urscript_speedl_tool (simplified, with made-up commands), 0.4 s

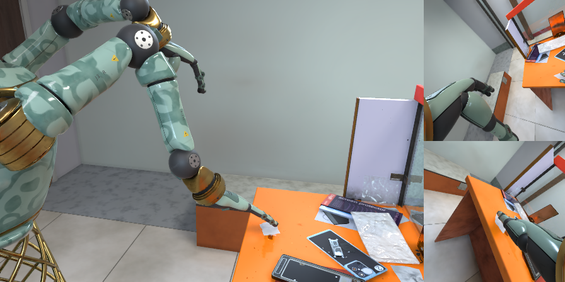R 40 405 581, 0 100 0, 96 0 27, 25, tips 47 87 63, 22 121 81, 4 129 86. L -64 143 749, 0 100 0, -81 0 -59, 81, tips 13 10 103, 18 -89 104, 3 -89 105. Camera 1070, 0 33 94, 100 1 0

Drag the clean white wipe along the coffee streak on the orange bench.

right: speedl(in_tool([-0.002, 0.000, 0.026, 0.00, 0.00, 0.00]), a=5)
right: rq_move(175)
right: set_thumb([0.000, 0.000, 0.000])
right: set_index([0.000, 0.000, 0.000])
right: set_middle([0.000, 0.000, 0.000])
left: speedl(in_tool([-0.002, 0.000, 0.000, 0.00, 0.00, 0.00]), a=5)
left: rq_move(0)
left: set_thumb([0.000, 0.000, 0.000])
left: set_index([0.000, 0.000, 0.000])
left: set_middle([0.000, 0.000, 0.000])
